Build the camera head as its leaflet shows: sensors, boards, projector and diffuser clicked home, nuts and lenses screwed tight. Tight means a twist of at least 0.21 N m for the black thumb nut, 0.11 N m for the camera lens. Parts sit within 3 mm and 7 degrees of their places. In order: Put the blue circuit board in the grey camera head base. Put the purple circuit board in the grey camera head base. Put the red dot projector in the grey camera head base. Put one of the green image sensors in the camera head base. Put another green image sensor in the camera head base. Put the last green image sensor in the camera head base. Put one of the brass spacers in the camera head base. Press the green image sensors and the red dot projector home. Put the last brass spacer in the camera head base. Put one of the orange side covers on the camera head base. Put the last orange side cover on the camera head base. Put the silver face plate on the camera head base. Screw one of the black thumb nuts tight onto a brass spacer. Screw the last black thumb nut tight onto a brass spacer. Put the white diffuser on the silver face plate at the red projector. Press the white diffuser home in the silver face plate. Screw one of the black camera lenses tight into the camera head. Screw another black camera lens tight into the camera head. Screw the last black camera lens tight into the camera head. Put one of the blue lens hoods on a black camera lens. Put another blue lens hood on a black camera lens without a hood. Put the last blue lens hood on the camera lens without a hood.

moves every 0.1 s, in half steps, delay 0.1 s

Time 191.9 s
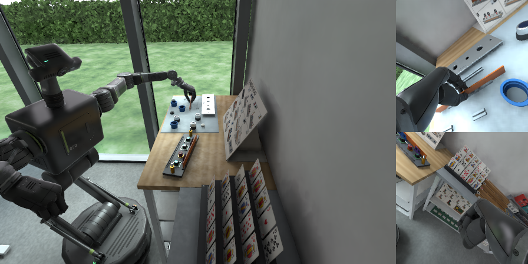C533 R397620338500600500600500499000t521544580i517548625m506543574r490540566l478539559e309602305 L483653587509600500401509505001t515462625i524447625m507447626r490460566l479461559e381606569

Lt501490496i499503498m499504497r500500497l500500497
Lt501489496i499504498m499505497
Li499505498r500500497l501499497
L501494497i499504499r500500497
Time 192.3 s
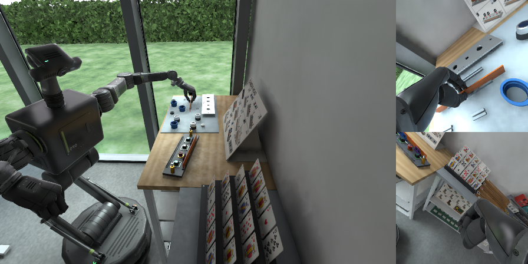C533 R397620338500600500600500499000t521544580i517548625m506543574r490540566l478539559e309602305 L483653587509600500400509505000t515461624i523447624m506447625r490460563l479460556e381606569

L501482497t501491497l501499498
L501464497r500500497l500500498
L499448498
L501436497r500499497l500500498
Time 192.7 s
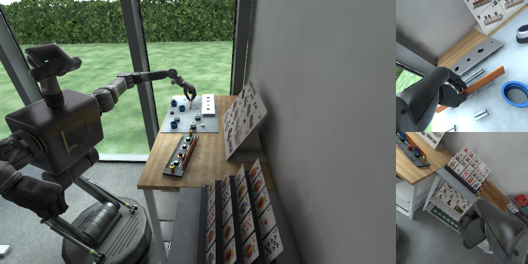C533 R397620338500600500600500499000t521544580i517548625m506543574r490540566l478539559e309602305 L483647587509600500401509505000t515461624i523446625m506447625r490460559l479460553e381606569

L501444497
L501468497
Li499505498r500499498l500499499
hold
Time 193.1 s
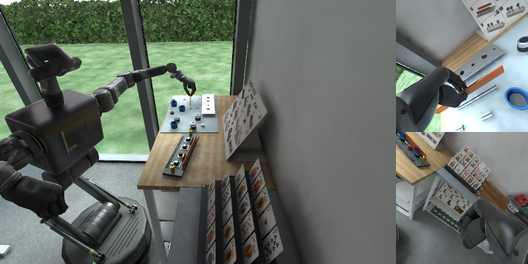C533 R397620338500600500600500499000t521544580i517548625m506543574r490540566l478539559e309602305 L483640587509600500401509505000t515461624i523447625m506447625r490459557l479459552e382605569

hold
L497484475r500498499
L496472447500502500500
L490468415500504500500
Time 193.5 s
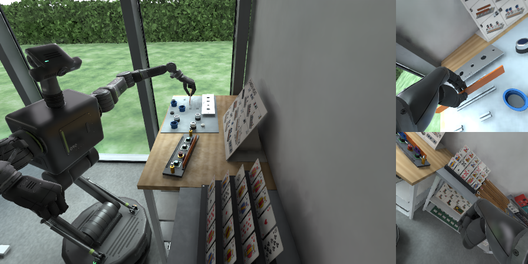C533 R397620338500600500600500499000t521544580i517548625m506543574r490540566l478539559e309602305 L483638582509600500401509505000t515461624i523447625m506447625r490457556l478459551e380604569

L488476396500506500500e474504501
L488482387502506499500
L489484384500506500500
L489484384500506500500
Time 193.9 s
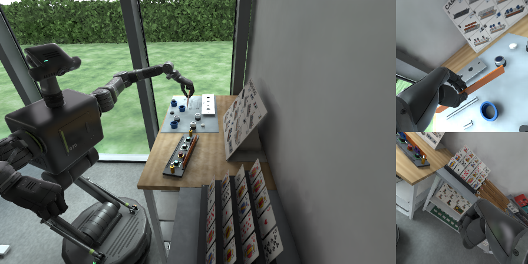C533 R397620338500600500600500499000t521544580i517548625m506543574r490540566l478539559e309602305 L480634561509600500401509509000t515461624i523447625m506447625r490457556l478459551e376604569

L487484385500506500500
L488486382500506500500e507498501
L488492382500506500500e518502501
L489494384499506498500e526502499
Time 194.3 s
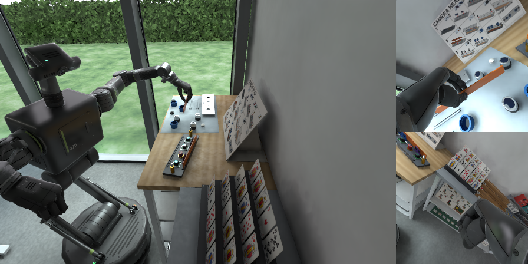C533 R397620338500600500600500499000t521544580i517548625m506543574r490540566l478539559e309602305 L477632538510600500401510513000t515461624i523447625m506447625r490457556l478459551e377603569

L487496385500506500500
L488494387500506500500
L488494382500508500500
L488496382498508501500
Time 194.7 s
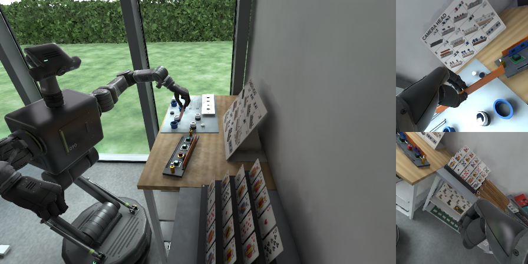C533 R397620338500600500600500499000t521544580i517548625m506543574r490540566l478539559e309602305 L474631515510599500402510517000t515461624i523447625m506447625r490457556l478459551e386603568

L488496382498506501500
L487496385500506500500t500491497
L487496385500506500500
L487496385500506500500
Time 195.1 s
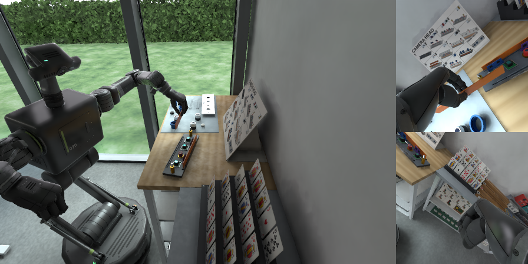C533 R397620338500600500600500499000t521544580i517548625m506543574r490540566l478539559e309602305 L471631492510599499403510521000t515461624i523447625m506447625r490457556l478459551e403602564

L487494385500506500500
L487494385502506499500e613490440
L487496385500506500500
L488502387501506497500
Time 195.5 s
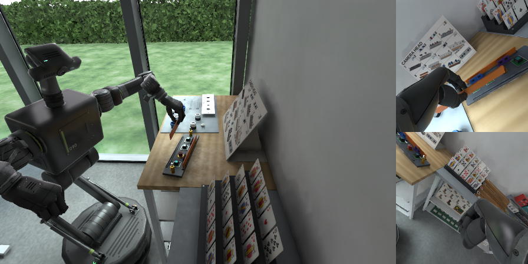C533 R398620338500600500600500499000t521544580i517548625m506543574r490540566l478539559e309602305 L468630469511599500404511525000t515461624i523447625m506447625r490457556l478459551e425600552

L486514392499506498500
L490540415500506500500
L493564446
L496570473
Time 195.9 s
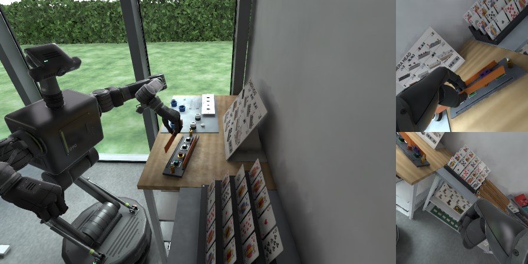C533 R398620338500600500600500499000t521544580i517548625m506543574r490540566l478539559e309602305 L466637451511599500405510529000t515461624i523447625m506447625r490457556l478459551e439602538

L497556493
L498530501
L499510503
hold
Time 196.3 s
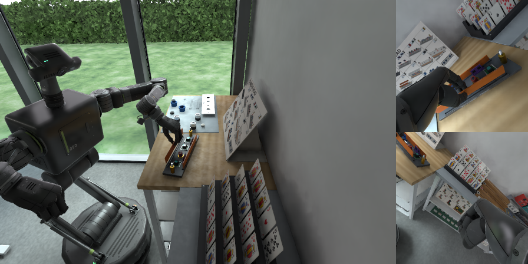C533 R398620338500600500600500499000t521544580i517548625m506543574r490540566l478539559e309602305 L466645450511599499405511529000t515461624i523447625m506447625r490457556l478459551e440606537

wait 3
L499498503
hold
L499498503
L499498503
hold
hold
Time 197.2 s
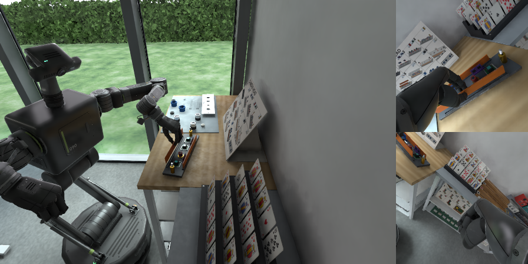C533 R398620338500600500600500499000t521544580i517548625m506543574r490540566l478539559e309602305 L466645451511599499405511529000t515461624i523447625m506447625r490457556l478459551e439606538

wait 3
L501504502500498500500e500494496
L501508502500496500500
L500510500
L498512501
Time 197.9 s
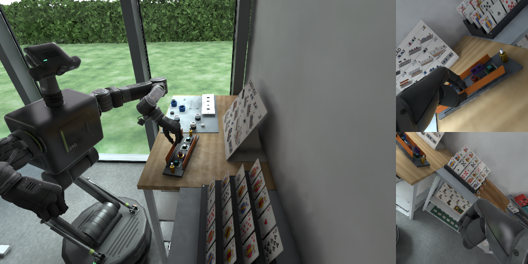C533 R398620338500600500600500499000t521544580i517548625m506543574r490540566l478539559e309602305 L466647451511599499404511527000t515461624i523447625m506447625r490457556l478459551e439606537

L500510500
L500508500
L499506498498500501500
L498504496
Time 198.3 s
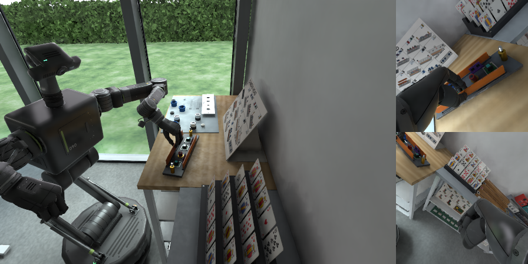C533 R398620338500600500600500499000t521544580i517548625m506543574r490540566l478539559e309602305 L466649450511599499404511527000t515461624i523447625m506447625r490457556l478459551e440607537

L499504498496500500500
L498504501496500500500
L500504504494500501500
hold
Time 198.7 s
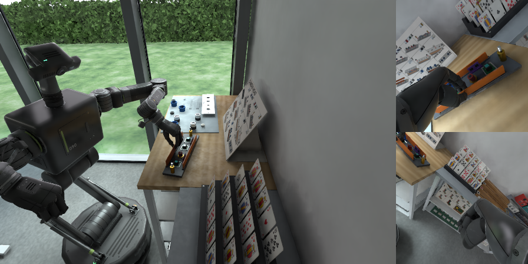C533 R398620338500600500600500499000t521544580i517548625m506543574r490540566l478539559e309602305 L466650450510599496404511527000t515461624i523447625m506447625r490457556l478459551e439607538

L501502502496500502500
L499504503496500502500t499491497m500504498
L500504504
L499502503
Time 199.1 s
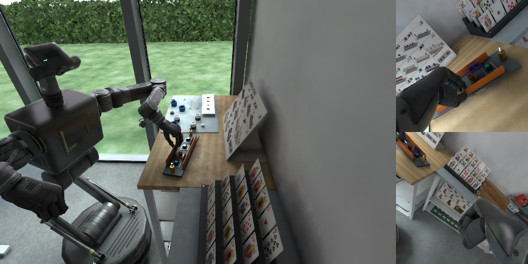C533 R398620338500600500600500499000t521544580i517548625m506543574r490540566l478539559e309602305 L466651450509599494404511526000t514461624i523447625m506447625r490457556l478459551e437608540

hold
hold
hold
Lt500496498i500502499m500502499
Lt499500500i500501500m500501500
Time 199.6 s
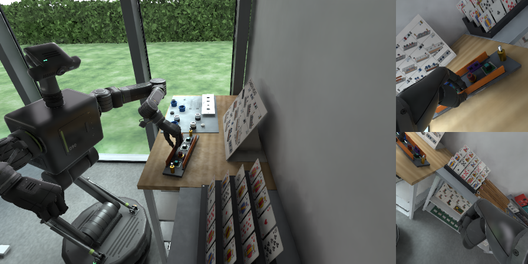C533 R398620338500600500600500499000t521544580i517548625m506543574r490540566l478539559e309602305 L466651450509599494404511526000t514461624i523447625m506447625r490457556l478459551e437608540

Lt500501500i500499500m500499500
Lt500501500i500498500m500498500
L501498502t500502500i500497500m500497500
Lt500503500i500497500m500497500
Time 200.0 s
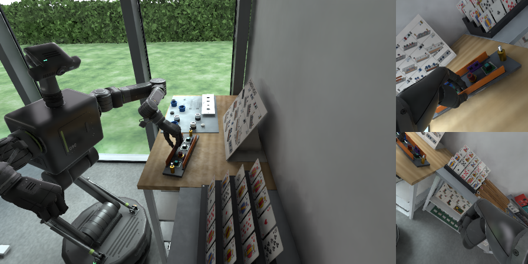C533 R398620338500600500600500499000t521544580i517548625m506543574r490540566l478539559e309602305 L466651450509599494404511526003t514463624i523445625m506445625r490457556l478459551e437608540

Lt500508500i500491500m500491500r500502504l500501502
Lt501513500i500486500m500486500l500502505
Lt501517500i500482500m500482500r500502507l500501504
Lt501519500i500482500m500482500
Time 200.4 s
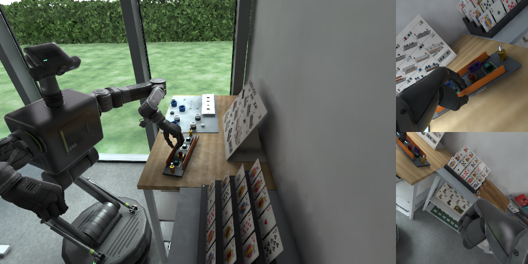C533 R398620338500600500600500499000t521544580i517548625m506543574r490540566l478539559e309602305 L466651451509599494404511526025t515473624i523433625m506433625r490459559l478460555e437608540

Lt500519500i500482500m500482500r499500503l501500502
Lt500518500i500483500m500483500r500500502
Lt500518500i500483500m500483500r500500502l500500502
Lt500516499i500487500m500484500r500500502l500500502
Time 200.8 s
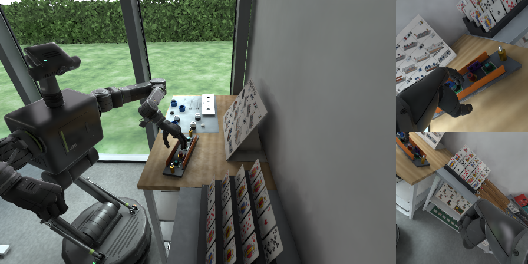C533 R398620338500600500600500499000t521544580i517548625m506543574r490540566l478539559e309602305 L466651451509599494404511526072t515497624i523409625m506410625r490459564l479460557e437608540

hold
Lt500504500i500497500
Li500497500l500501501
hold
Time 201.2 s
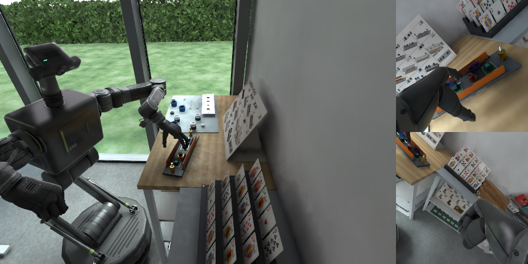C533 R398620338500600500600500499000t521544580i517548625m506543574r490540566l478539559e309602305 L466651451509599494404511526096t515510624i524399625m506397625r490459566l478460559e437608540

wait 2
Ll501500500
hold
L499484503
L501460506
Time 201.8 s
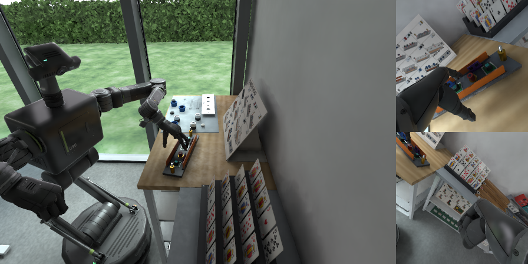C533 R398620338500600500600500499000t521544580i517548625m506543574r490540566l478539559e309602305 L466651451509599494404511526096t515509624i524397625m506397625r490459566l479461560e437608540

L507444521
L515440542501498502500
L524446566501496502500
L530454585501496502500
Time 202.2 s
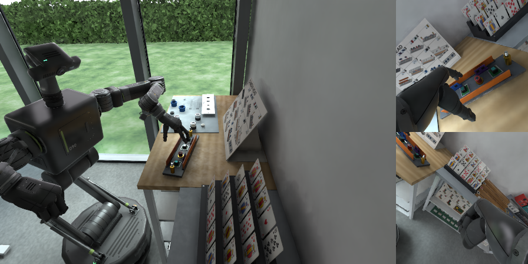C533 R398620338500600501600500499000t521544580i517548625m506543574r490540566l478539559e309602305 L468640456509599494404510526096t515509624i524397625m506397625r490459566l479461560e432603546

L537466600501496502500
L537478606501494502500
L540488607501494502500
L539492605501494502500
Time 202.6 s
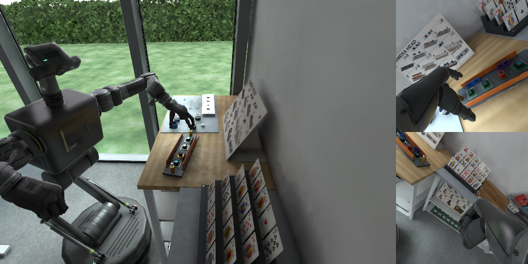C533 R397620338500600500600500499000t521544580i517548625m506543574r490540566l478539559e309602305 L476635476508600495403509522096t515509624i524397625m506397625r490459566l479461560e417602557

L539492605501494502500
L539492605501494502500
L540496607501494502500
L540500607503494503500
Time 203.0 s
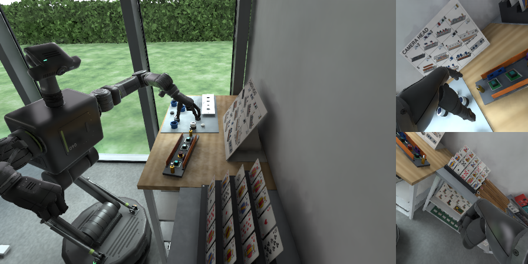C533 R397620338500600500600500499000t521544580i517548625m506543574r490540566l478539559e309602305 L484633497506600496402507519096t515509624i524397625m506397625r490459566l479461560e405602563

L539504605
L538508603503496501500
L539510605501494502500e484504507
L539512605501494502500e493506503
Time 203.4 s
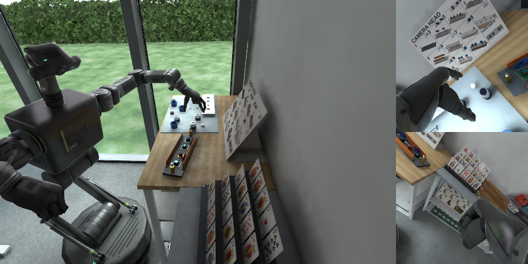C533 R397620338500600500600500499000t521544580i517548625m506543574r490540566l478539559e309602305 L492635518505600497401505516096t515509624i524397625m506397625r490459566l479461560e400601565

L538510603501494502500e499506503
L538510603503494501500
L538510603503494501500
L539512605503494501500
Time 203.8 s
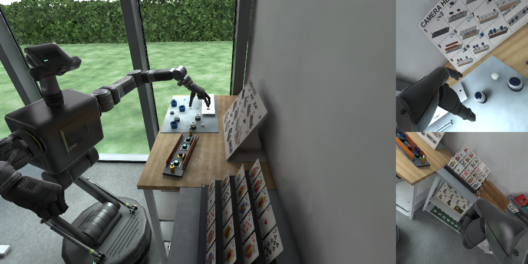C533 R397620338500600500600500499000t521544580i517548625m506543574r490540566l478539559e309602305 L500637539503600498401503512096t515509624i524397625m506397625r490459566l479461560e401602565

L541510604501494502500
L538510603501494502500
L538510603503496503500
L539510605503496503500
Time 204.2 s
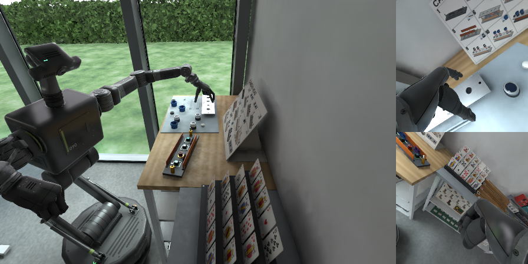C533 R398620338500600500600500499000t521544580i517548625m506543574r490540566l478539559e309602305 L508640561501600498400502508096t515509624i524397625m506397625r490459566l479461560e408602562

L536514593503494501500
L530520581
L520518553503496501500
L510508526
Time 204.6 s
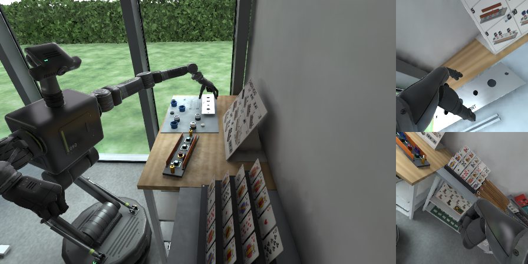C533 R398620338500600500600500499000t521544580i517548625m506543574r490540566l478539559e309602305 L515643579500600499400500506096t515509624i524397625m506397625r490459566l479461560e420603556

hold
hold
hold
hold
